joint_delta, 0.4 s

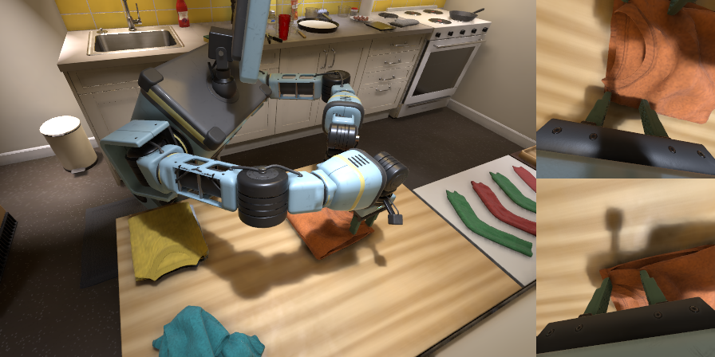R joints 139 12 -107 67 -72 82 -91, 624 -73 44, 0 1 -100, -62 -79 -1, 50. L joints 133 17 -93 97 94 -84 40, 513 14 41, 8 -6 -100, -63 -78 0, 50. Torso joints 276. Base. Camera 547 -615 648, -27 68 -68, 91 41 4

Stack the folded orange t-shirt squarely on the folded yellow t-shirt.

R493508496518491487509500 L502496480504498521507500 T494 B500500500
